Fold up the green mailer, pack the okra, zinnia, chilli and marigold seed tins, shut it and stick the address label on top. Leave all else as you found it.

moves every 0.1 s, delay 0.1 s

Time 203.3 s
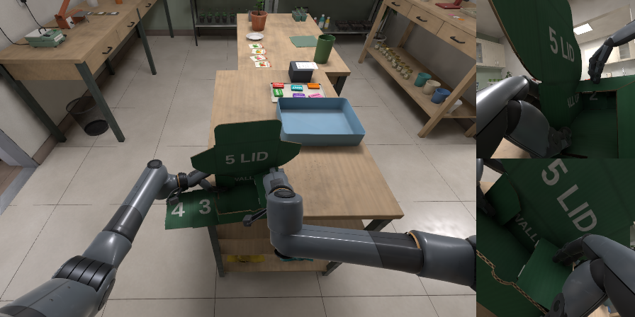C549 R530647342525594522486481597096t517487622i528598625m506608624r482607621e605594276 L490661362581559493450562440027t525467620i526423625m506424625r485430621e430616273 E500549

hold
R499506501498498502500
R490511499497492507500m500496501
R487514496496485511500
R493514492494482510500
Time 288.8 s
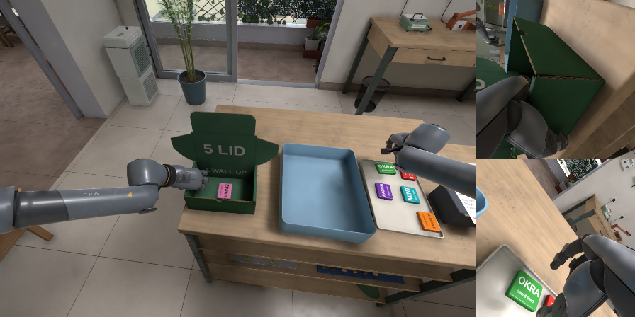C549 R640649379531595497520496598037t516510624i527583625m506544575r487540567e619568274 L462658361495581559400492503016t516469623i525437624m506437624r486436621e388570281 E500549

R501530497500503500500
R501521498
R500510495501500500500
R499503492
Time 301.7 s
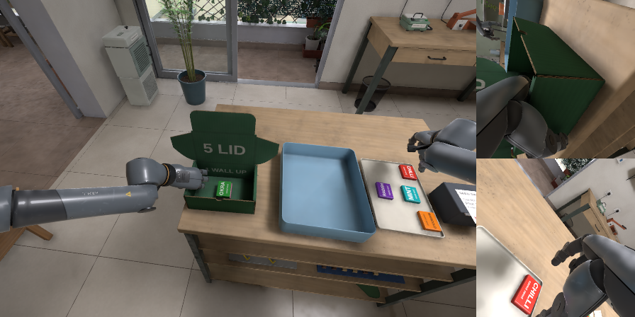C549 R653639372530595496525496597050t516501624i528591625m506543575r487540566e623559267 L462658360495581559400492503016t516469623i525437624m506437624r486436621e388570281 E500549

R513518504500506499500
hold
hold
hold
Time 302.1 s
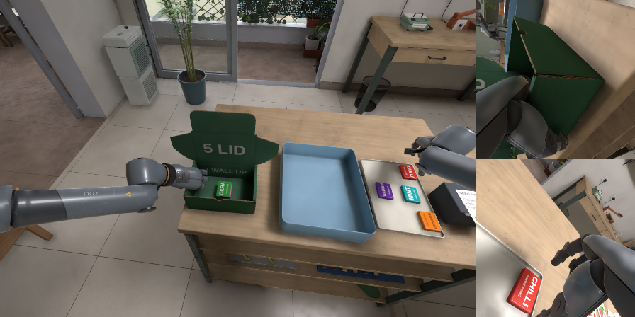C549 R658646374530595494532496595050t516501624i528591625m506543575r487540566e620566272 L462658360495581559400492503016t516469623i525437624m506437624r486436621e388570281 E500549

R501519500500501500500i500499500
R502535500500502500500t501501500i500497500
R500531499500502500500t500506500i499492500m500500498r500500498
R500515499t500499500i500499500m500501500r500500501
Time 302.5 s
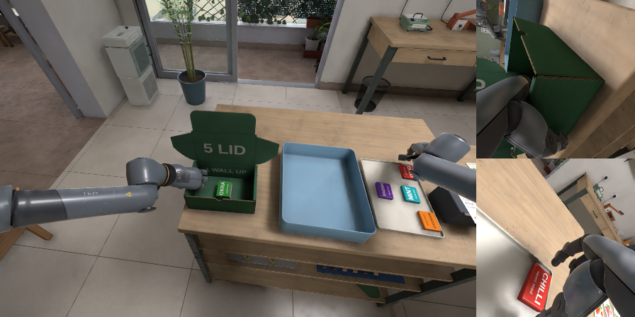C549 R658656373530595493534497594047t517503624i527588625m506543574r487540566e617572274 L462658360495581559400492503016t516469623i525437624m506437624r486436621e388570280 E500549

R500505499t500505500i500495500r500500499
R499503499t500499500i500504500m500500501r500500501
R499503499
R500502498
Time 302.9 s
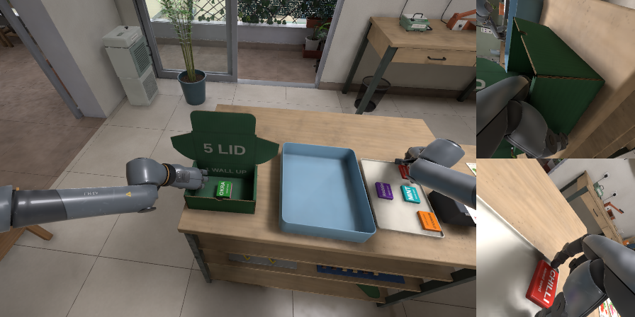C549 R658657373530595493534496594045t517504624i527588625m506544575r487540566e617574275 L462658361495581559400492503016t516469623i525437624m506437624r486436621e388570281 E500549

R500501496i500502500
R500500496i500501500
R499501497
R499503498
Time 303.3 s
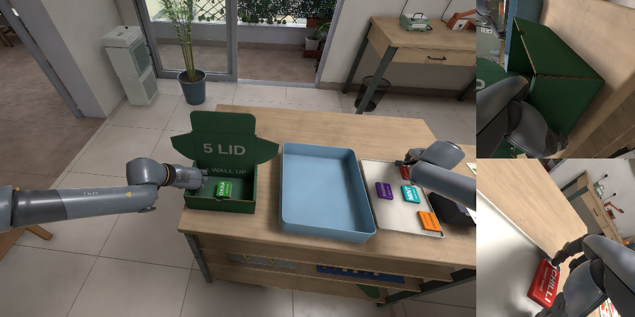C549 R658658372530595493534496594047t517503624i528590625m506544575r487540566e617573273 L462658361495581559400492503016t516469623i525437624m506437624r486436621e388570281 E500549

R499505498
R499505498i500499500
R500503499
hold
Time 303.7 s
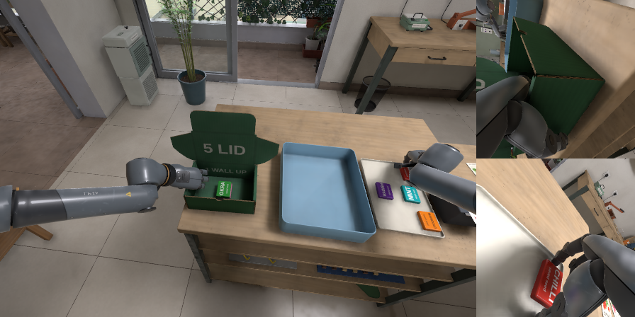C549 R658660371530595493534496594047t517503624i528590625m506544575r487540566e617574273 L462658360495581559400492503016t516469623i525437624m506437624r486436621e388570281 E500549

hold
Ri500498500
Rt500505500i499492500
Rt500509500i499488500
hold
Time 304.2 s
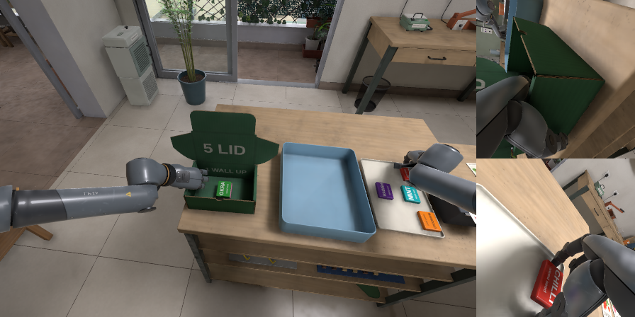C549 R658660371530595493534496594045t517504624i527588625m506544575r487540566e617574273 L462658361495581559400492503016t516469623i525437624m506437624r486436621e388570281 E500549

Rt500504500i500500499
Rt501502500i500495500
Rt501508500i499489499m500500497r500500497
Rt501512499i498483498
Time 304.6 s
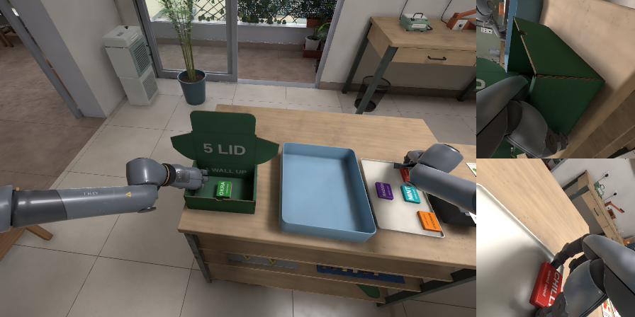C549 R658660371530595493534496594039t516508624i527582625m506544574r487540566e617574273 L462658361495581559400492503016t516469623i525437624m506437624r486436621e388570281 E500549

Rt501514499i499485498m500500497r500500497
Rt502516499i499484498m500500497r500500497
Rt502517499m500500497r500500497
Rm500500497
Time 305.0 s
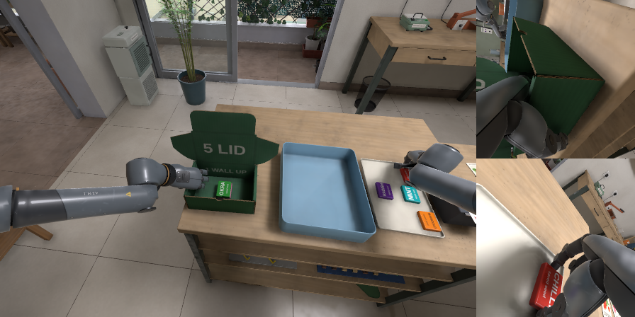C549 R658660371530595493534496594038t516508624i527580625m506544571r487540563e617574273 L462658361495581559400492503016t516469623i525437624m506437624r486436621e388570281 E500549

Rm500500497r500500497
R500498500
R500491499t503516499m500500497r500501497
R499481499
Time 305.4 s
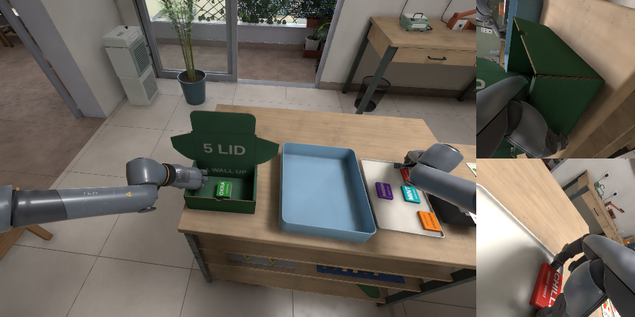C549 R658659371530595493534496594037t515508624i527580625m506544567r487540559e617574273 L462658360495581559400492503016t516469623i525437624m506437624r486436621e388570281 E500549

R498469498e510476492
R495462498500499500500m500501498r500501499
R488462496500495500500
R480467495500491500500
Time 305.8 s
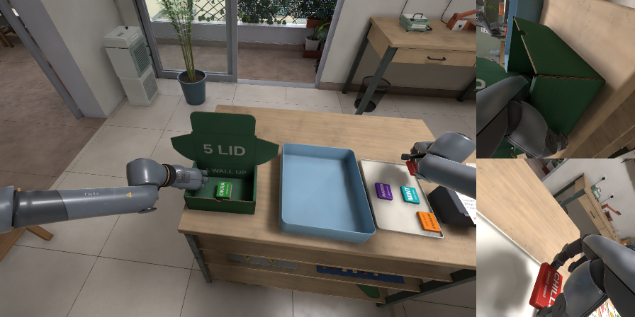C549 R656647370531595494533496594038t516508624i527580625m506544564r487542557e621566270 L462658361495581559400492503016t516469623i525437624m506437624r486436621e388570281 E500549

R475472494500489501500
R469476493500488501500
R458483491500487501500
R449490489499486501500
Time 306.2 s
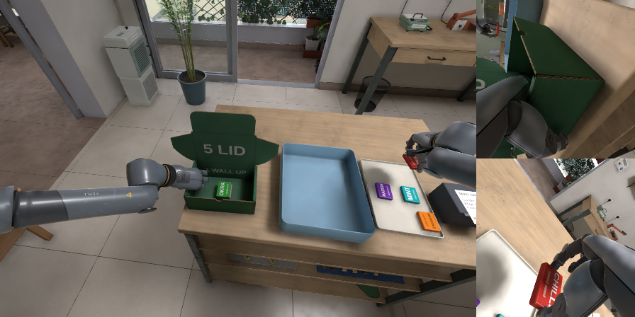C549 R644635368531595499516495599038t516508624i527580625m506545564r487542557e625556262 L462658361495581559400492503016t516469623i525437624m506437624r486436621e388570281 E500549

R442495487499485501500
R440498487499485501500
R438499487499485501500
R437499486500485501500e500494498
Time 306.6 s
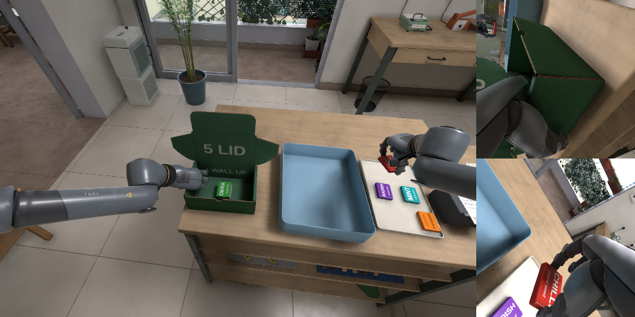C549 R616633362529595506492497600038t516508624i527580625m506545564r487542557e627551256 L462658361495581559400492503016t516469623i525437624m506437624r486436621e388570281 E500549

R438498486500485501500
R438498487499485501500
R438499487499485502500
R438499487499484502500
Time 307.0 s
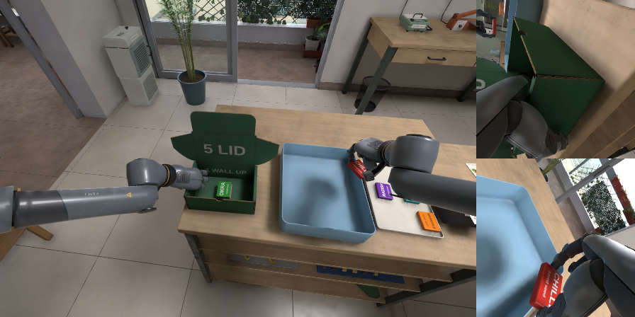C549 R589632356526596512470497595038t516508624i527580625m506545564r487542557e627551257 L462658361495581559400492503016t516469623i525437624m506437624r486436621e388570281 E500549

R439499487499485501500
R439498487500485501500
R439498487500485501500
R438499486499485501500e492515521
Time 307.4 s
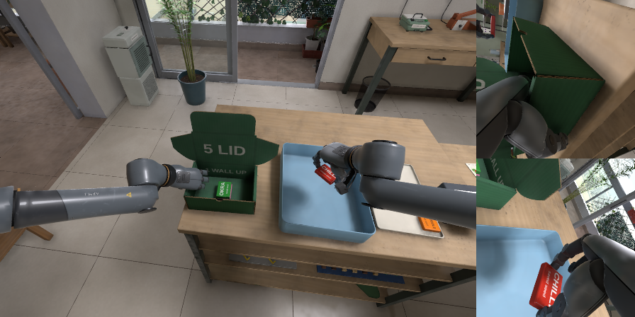C549 R562632351522596517449497586038t516508624i527580625m506545564r487542557e625557262 L462658361495581559400492503016t516469623i525437624m506437624r486436621e388570281 E500549

R438499486499485501500
R439498487500485501500
R439498488500485501500
R439499490499484501500
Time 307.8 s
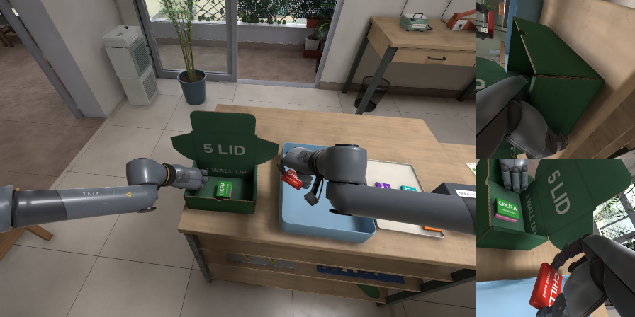C549 R536631345517596520431497573038t516508624i527580625m506545564r487542557e620565273 L462658361495581559400492503016t516469623i525437624m506437624r486436621e388570281 E500549

R441500498499482501500e475515534
R442501507500479500500e471509537
R442503512500477500500e467506538
R443503513500477501500e464501537
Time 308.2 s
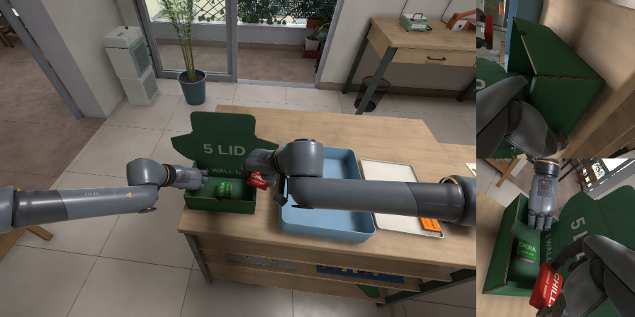C549 R513632346512597523415497553038t516508624i527580625m506545564r487542557e611569285 L462658361495581559400492503016t516469623i525437624m506437624r486436621e388570281 E500549

R446504513500478501500e463495535
R452507512500480501500e463495530
R469518510500487501500
R487529509
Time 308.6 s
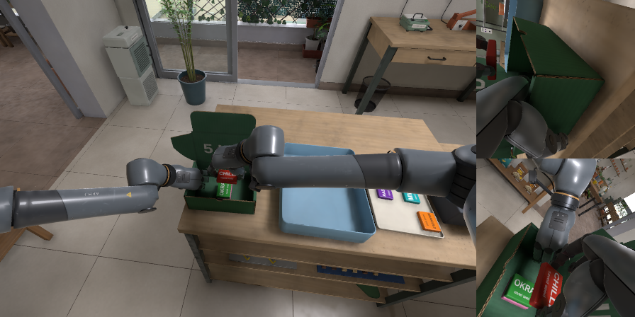C549 R491635352503597525403497524038t516508624i527580625m506545564r487542557e595569300 L462658360495581559400492503016t516469623i525437624m506437624r486436621e388570281 E500549

R498537507
R501538506
R502531503
R501522501501500500500
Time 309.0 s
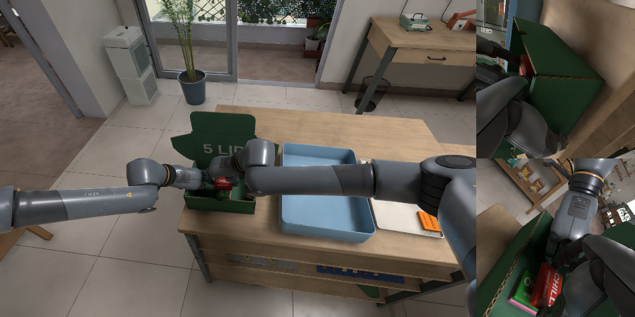C549 R489651355503597525403497523038t516508624i527580625m506545564r487542557e587578300 L462658360495581559400492503016t516469623i525437624m506437624r486436621e388570281 E500549

R500510500
hold
hold
hold
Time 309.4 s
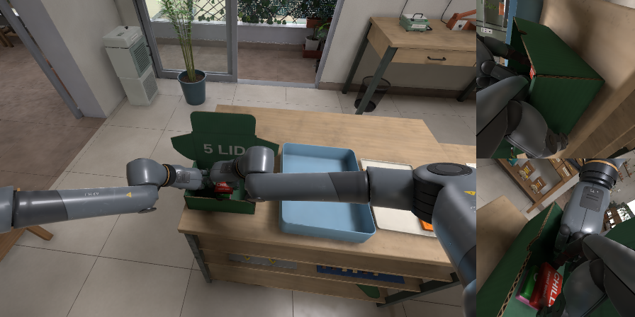C549 R489654355502597526403496522038t516508624i527580625m506545564r487542557e587580300 L462658361495581559400492503016t516469623i525437624m506437624r486436621e388570281 E500549

R500500500
Rt502508500i499492499
Rt500499500i500499500
Ri500501500
Rt500499500i500502500
Rt500499500i500502500
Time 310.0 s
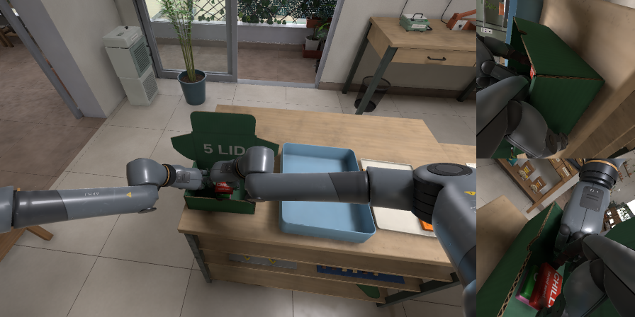C549 R489654355502597526403496523040t516506624i527581625m506545564r487542557e587580300 L462658361495581559400492503016t516469623i525437624m506437624r486436621e388570281 E500549

Rt500498500i500503500
Rt500495500i500506500m500499504r500499504
Rt501497500m500499507r500499505
Rt501499500m500498508r500499505
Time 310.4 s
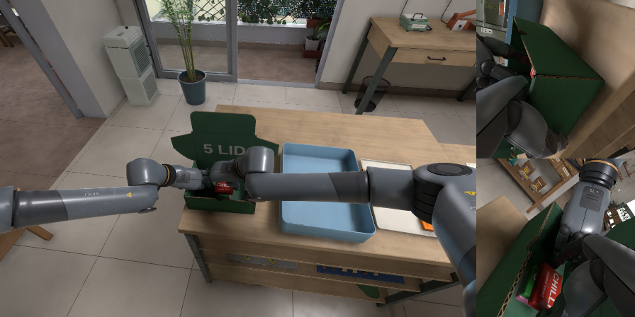C549 R489654355502597526403496522044t516504624i527585625m506545564r487542558e587580300 L462658361495581559400492503016t516469623i525437624m506437624r486436621e388570281 E500549

Rm500500506r500499506
R500499499m500500504
R500497499m500501503
R500487499r500500502
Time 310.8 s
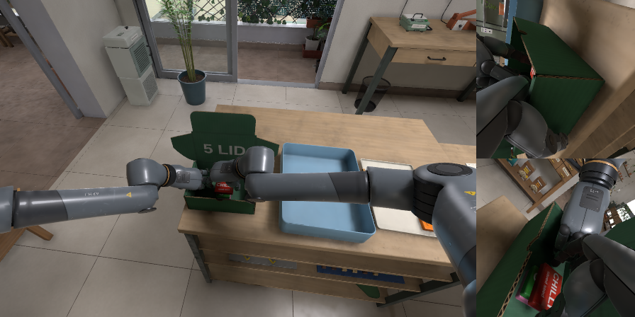C549 R489654355502597526403496522047t517503624i527589625m506543573r487540565e587580300 L462658360495581559400492503016t516469623i525437624m506437624r486436621e388570281 E500549

R501471500499500500500
R502460500
R503458499498500500500
R515466495499505500500i500501500
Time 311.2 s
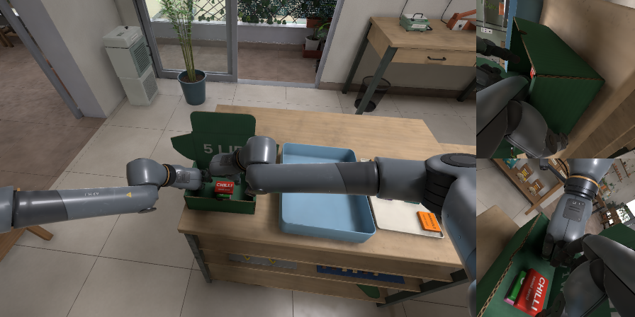C549 R490643355502597525403496523047t517503624i527589625m506544575r487540567e590574301 L462658361495581559400492503016t516469623i525437624m506437624r486436621e388570281 E500549

R534479489500514500500e531492482
R550491484500520500500t500499500i500501500
R556494483500522500500i500501500
R557495483500522499500t500498500i500502500
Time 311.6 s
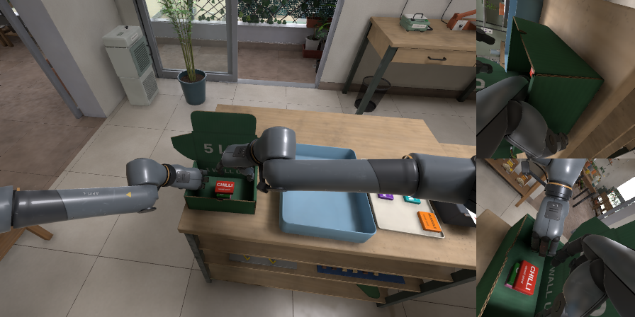C549 R503633350506597524408496539047t517503624i527590625m506544575r487540567e602569294 L462658360496581559400493503016t516469623i525437624m506437624r486436621e388570281 E500549

R557497483501523499500t500499500
R558498485501522499500i500501500
R561500488501519498500
R564502490501517497500e524474461
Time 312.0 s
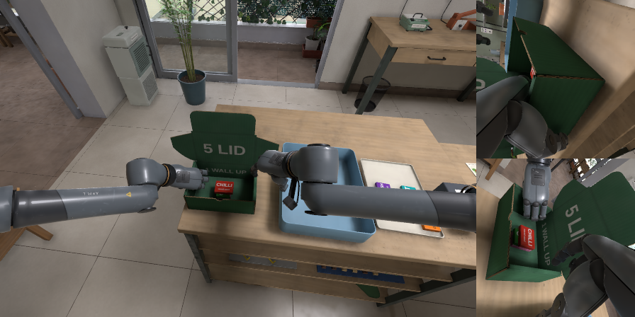C549 R531630343515596521428496569049t517502624i528591625m506544575r487540567e620565272 L462658361496581559400492503016t516469623i525437624m506437624r486436621e388570281 E500549

R564503491501516497500
R564502491501517497500
R563502491501517497500
R564502491501517497500
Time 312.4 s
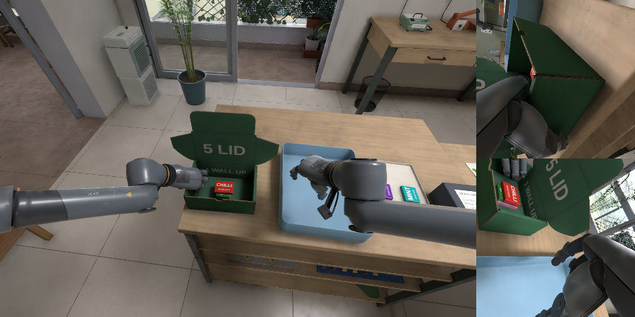C549 R555631339523596519444497583049t517502624i528591625m506544575r487540567e626556260 L462658361495581559400492503016t516469623i525437624m506437624r486436621e388570281 E500549

R565502491501517497500
R565502492501517497500
R564502492501516497500
R563502492501516496500
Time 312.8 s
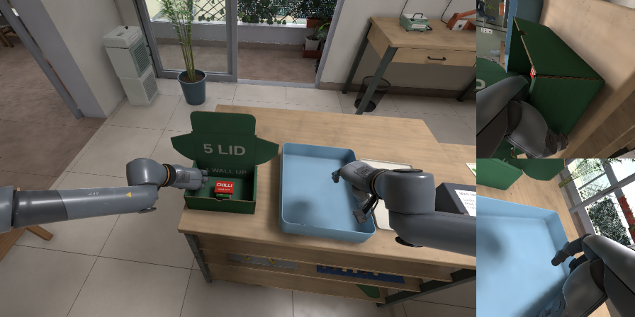C549 R583632335531594514467497594049t517502624i528591625m506544575r487540567e628542247 L462658361495581559400492503016t516469623i525437624m506437624r486436621e388570281 E500549

R563502491501517496500
R564502491501517497500
R564502491502517497500
R562503492502517497500
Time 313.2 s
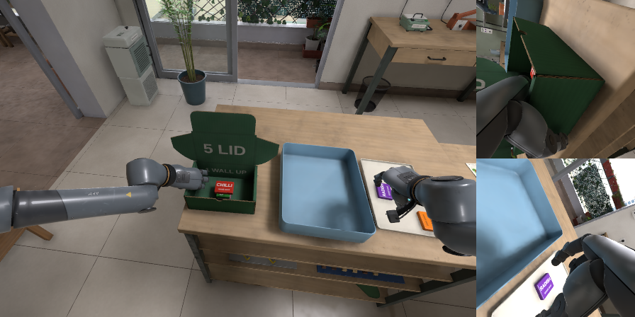C549 R610633331538592507491497600049t517502624i528591625m506544575r487540567e626532241 L462658361495581559400492503016t516469623i525437624m506437624r486436621e388570281 E500549

R559505492501516497500
R552510493501515498500
R541518495500513499500
R533525496500512499500
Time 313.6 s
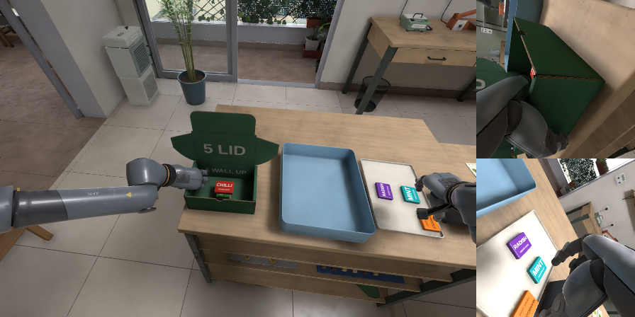C549 R636635328542591499514494599049t517502624i528591625m506544575r487540567e625530240 L462658361495581559400492503016t516469623i525437624m506437624r486436621e388570281 E500549

R528528496500511499500
R520522497500509500500
R509510499
hold
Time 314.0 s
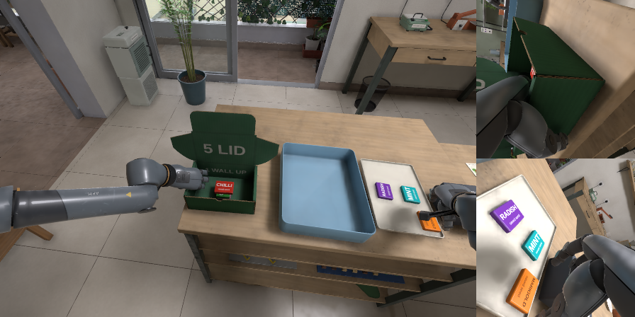C549 R648646326541591492530495595049t517502624i528591625m506544575r487540567e627539243 L462658360495581559400492503016t516469623i525437624m506437624r486436621e388570281 E500549

R499499500
hold
R502510502t500501500i500498500
R506529504t500506500i499493500m500500499r500500498e503524509
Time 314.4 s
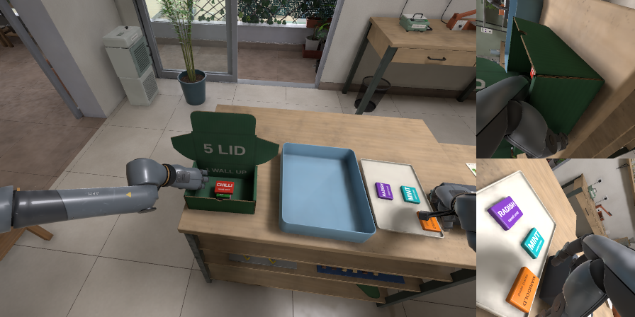C549 R649646326541591492531494595049t517502624i528591625m506544575r487540567e628541243 L462658361495581559400492503016t516469623i525437624m506437624r486436621e388570281 E500549

R506534504t500501500i500498500m500499500r500500499e502526512
R503521503i500501500m500500501r500500501e501517506
R500509501m500500501r500500501e500510503
R499505499
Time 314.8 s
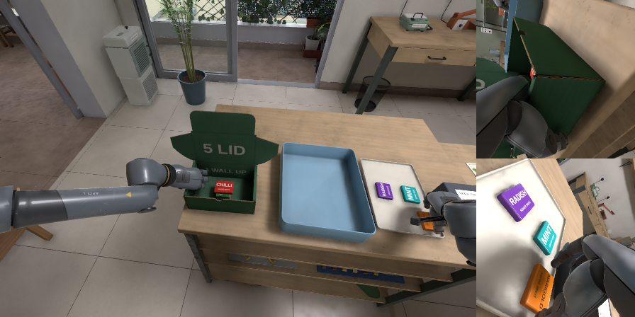C549 R650657327541591492531494595045t517504624i527588625m506543575r487540566e628549246 L462658360495581559400492503016t516469623i525437624m506437624r486436621e388570280 E500549

R499504500
R501504501
R501504502
R501504503
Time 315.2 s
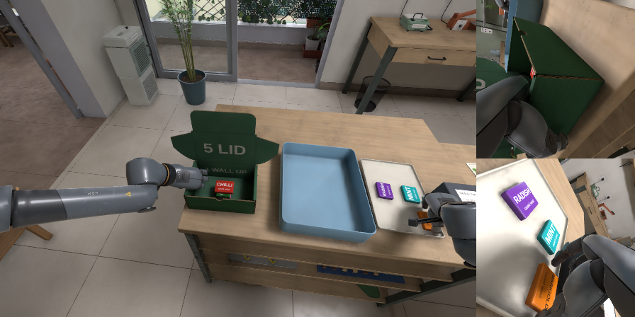C549 R651659328541591492531494595047t517503624i527590625m506544575r487540567e629551247 L462658361495581559400492503016t516469623i525437624m506437624r486436621e388570281 E500549

R500502502 L500500499
hold
hold
Rt500501500i500497500
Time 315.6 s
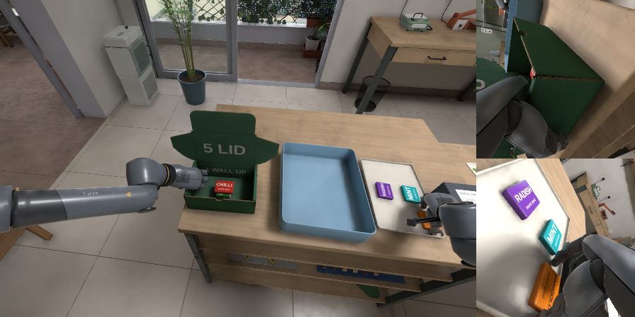C549 R651659328541591492531494595047t517503624i527590625m506544575r487540567e629552247 L462658360495581559400492503016t516469623i525437624m506437624r486436621e388570281 E500549

Rt500507500i499492500
R500500500t500511500i499488500
Rt500510500i499495500
Rt500498500i500499500
Rt501503500i500494500m500500499r500500499
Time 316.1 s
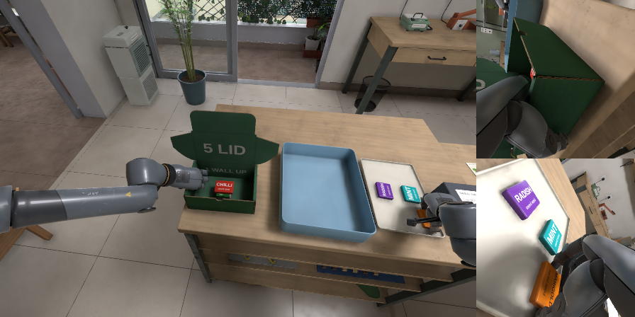C549 R651659328541591492531494595038t516509624i527583625m506544575r487540567e629552247 L462658360495581559400492503016t516469623i525437624m506437624r486436621e388570281 E500549

Rt501509500i499487499m500500497r500500497
Rt502515499i499484498
Rt501515499m500500497r500500497
Rt502517499i499484498m500500497r500500497
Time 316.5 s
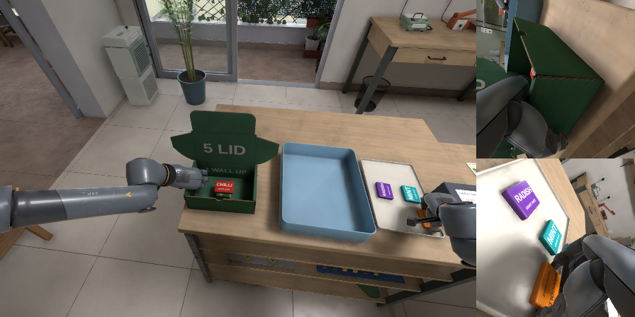C549 R651659328541591492531494595037t516509624i527581625m506544572r487540563e629552247 L462658360495581559400492503016t516469623i525437624m506437624r486436621e388570281 E500549

Rm500500497r500500497
Rm500500497r500500497
Rm500500497r500500497
R500499500
R500491499m500500497r500501497
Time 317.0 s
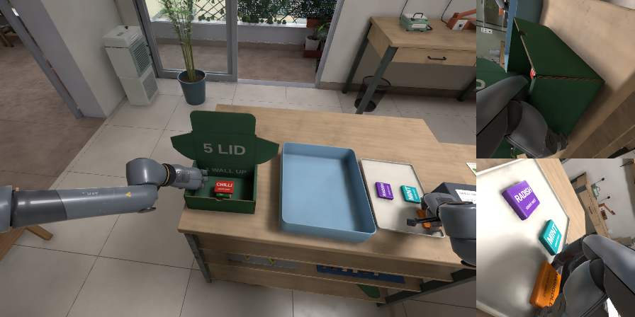C549 R651659328541591492531494595037t516509624i527581625m506544568r487540559e629552247 L462658360495581559400492503016t516469623i525437624m506437624r486436621e388570281 E500549

R499480499
R498469499m500500497
R495463499500499500500r500501499
R488462500500495500500
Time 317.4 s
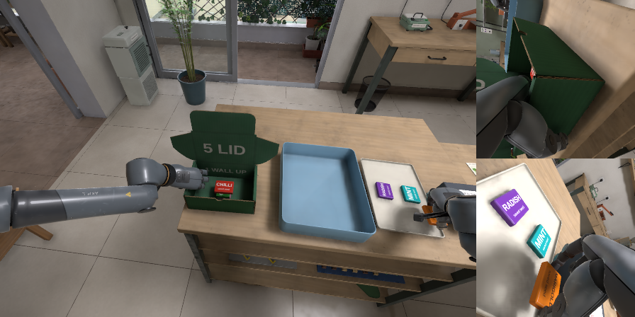C549 R650648328541591493530494595037t516509624i527581625m506544565r487541557e628542244 L462658360495581559400492503016t516469623i525437624m506437624r486436621e388570281 E500549

R480467501500491500500m500501499r500502499
R474472502500489500500
R468476503500489500500
R457483505499487501500
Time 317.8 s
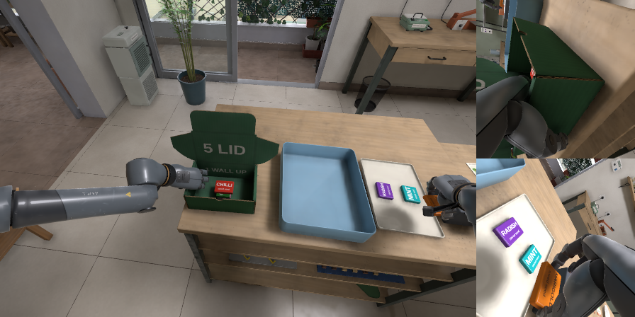C549 R641636329542591498518494598038t516509624i527581625m506545564r486543556e626533241 L462658360495581559400492503016t516469623i525437624m506437624r486436621e388570281 E500549

R446490507498485502500
R440495507498484503500
R437498507499483503500
R435498508499483503500
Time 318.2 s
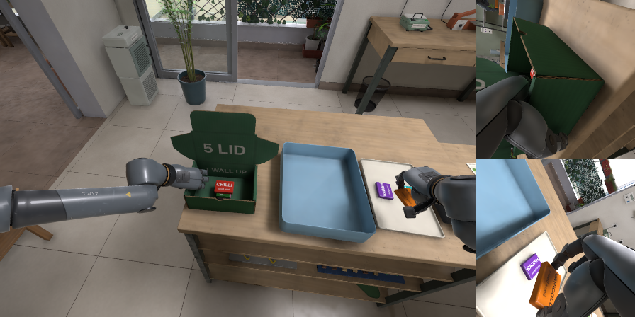C549 R614632332538592506492496600038t516509624i527581625m506545564r486543556e626532241 L462658360495581559400492503016t516469623i525437624m506437624r486436621e388570281 E500549

R435498508499483503500
R436498508499484503500
R435498508498483503500
R435498508498483503500e502526522
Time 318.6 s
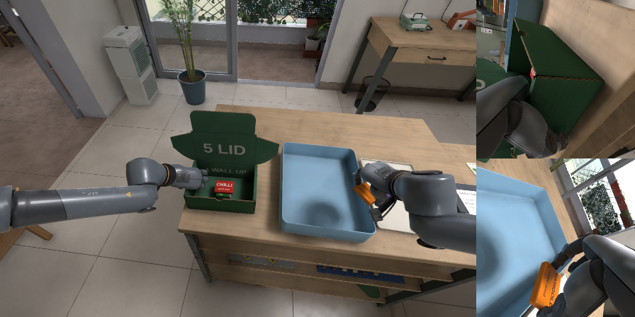C549 R586632336532594513468498595038t516509624i527581625m506545564r486543556e628541247 L462658360495581559400492503016t516469623i525437624m506437624r486436621e388570281 E500549

R435498508499483503500
R435498507499484503500
R435499507499484503500
R436498508499483503500
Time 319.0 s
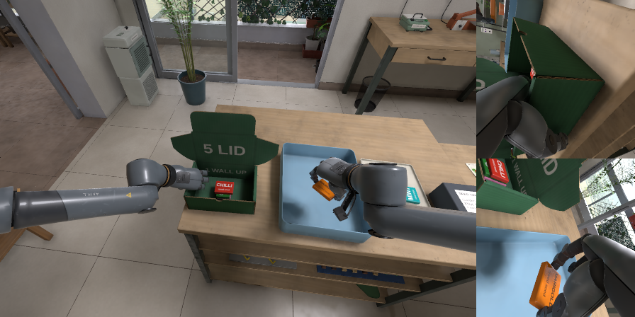C549 R557632339525595518446498584038t516509624i527581625m506545564r486543556e626555259 L462658360495581559400492503016t516469623i525437624m506437624r486436621e388570281 E500549

R436498508498483503500e485525538
R436498508498484503500
R436498509499483503500
R438500510500481502500
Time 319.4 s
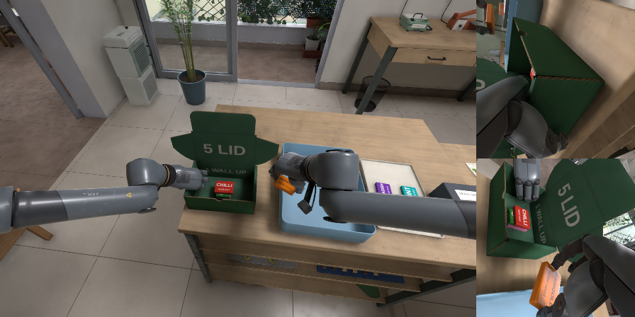C549 R529631343516597521427497568038t516509624i527581625m506545564r486543556e618566276 L462658360495581559400492503016t516469623i525437624m506437624r486436621e388570281 E500549

R441501511500479501500
R443502513500478501500e467504539
R443502513500478501500
R446503513500478500500
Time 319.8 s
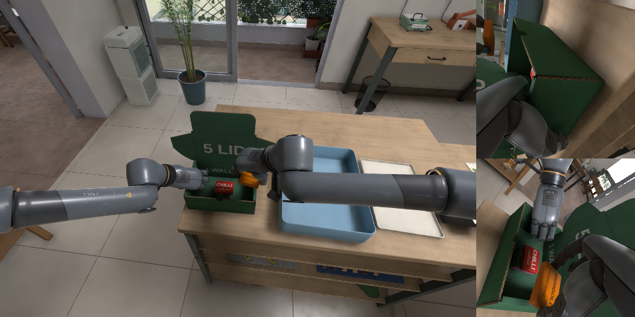C549 R507632348509597524411497545038t516509624i527581625m506545564r486543556e607569289 L462658360495581559400492503016t516469623i525437624m506437624r486436621e388570281 E500549

R451506512500479500500
R468515510501487501500
R486525508
R498532506500500501500
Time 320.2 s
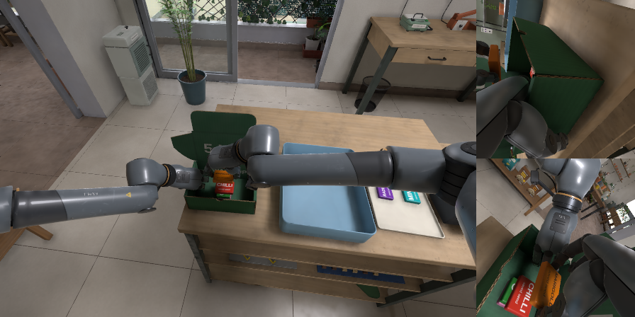C549 R490637353503597526403497522038t516509624i527581625m506545564r486543556e593569301 L462658360495581559400492503016t516469623i525437624m506437624r486436621e389570280 E500549

R502531506
R502527503
R500520501t504516499
R501511500
